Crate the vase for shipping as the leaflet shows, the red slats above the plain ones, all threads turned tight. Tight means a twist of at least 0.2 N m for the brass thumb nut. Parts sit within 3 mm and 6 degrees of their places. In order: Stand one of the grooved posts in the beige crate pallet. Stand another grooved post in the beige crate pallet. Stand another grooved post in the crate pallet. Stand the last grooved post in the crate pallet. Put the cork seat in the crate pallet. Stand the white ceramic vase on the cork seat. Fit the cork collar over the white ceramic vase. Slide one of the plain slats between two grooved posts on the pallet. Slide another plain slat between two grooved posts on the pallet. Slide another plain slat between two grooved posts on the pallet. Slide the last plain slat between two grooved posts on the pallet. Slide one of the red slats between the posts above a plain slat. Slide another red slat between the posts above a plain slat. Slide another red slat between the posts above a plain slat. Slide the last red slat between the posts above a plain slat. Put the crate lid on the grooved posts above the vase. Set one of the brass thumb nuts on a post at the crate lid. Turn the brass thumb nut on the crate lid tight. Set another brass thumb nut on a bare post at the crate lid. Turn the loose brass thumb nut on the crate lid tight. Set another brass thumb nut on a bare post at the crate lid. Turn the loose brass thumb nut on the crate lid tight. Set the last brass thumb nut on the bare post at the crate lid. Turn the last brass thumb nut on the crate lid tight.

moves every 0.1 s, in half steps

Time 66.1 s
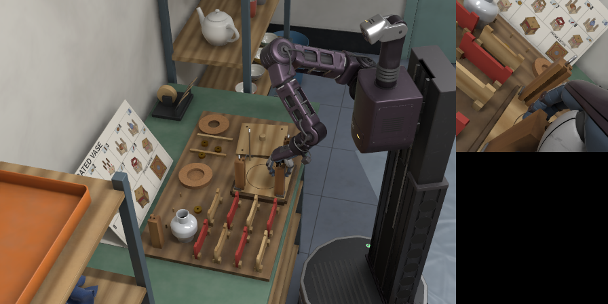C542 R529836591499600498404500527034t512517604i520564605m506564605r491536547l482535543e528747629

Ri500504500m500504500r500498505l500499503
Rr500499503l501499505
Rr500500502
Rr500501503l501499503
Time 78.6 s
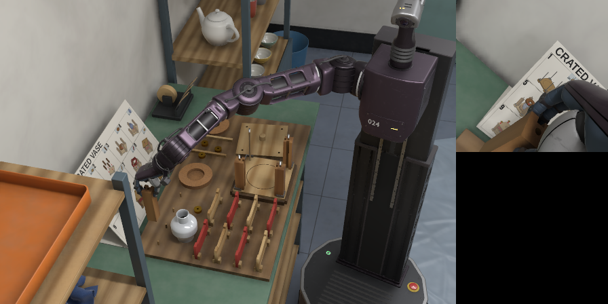C542 R430806545500600500404500527024t513522604i520559605m505559605r492536547l482535543e503753585

R504452502e500456500
R506456501e500460503
R503458500e500462500
R503454500e502456499
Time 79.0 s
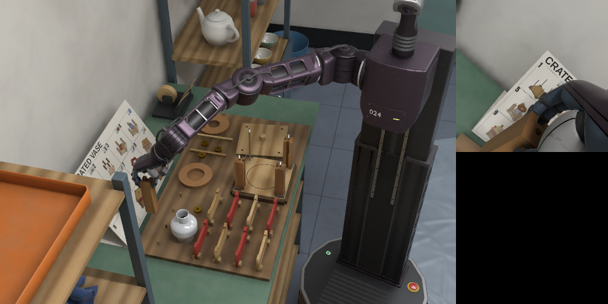C542 R430797545500600500404500527024t513522604i520559605m505559605r492536547l482535543e503744585

R504450502e500454500
R506456501e498462501
R504458502e500462500
R503454500e500456500
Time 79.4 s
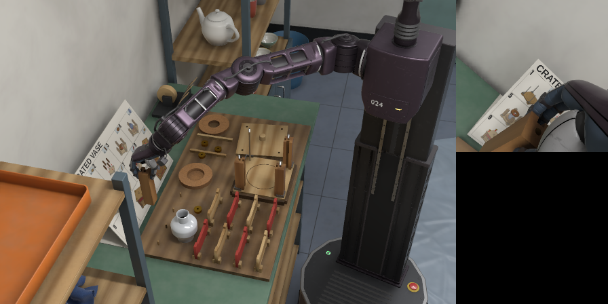C542 R430788545500600500404500527024t513522604i520559605m505559605r492536547l482535543e503735585

R503450500e500452500
R506452501e500454500
R506458501e500458500
R504468502e500468497
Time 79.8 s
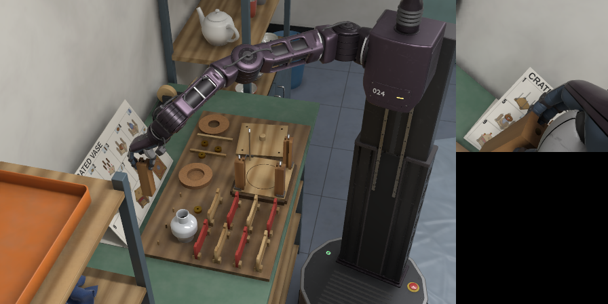C542 R430779545500600500404500527024t513522604i520559605m505559605r492536547l482535543e503725585

R504480502t502525490e500478497
R504490502e500490500
R504494499
hold
hold
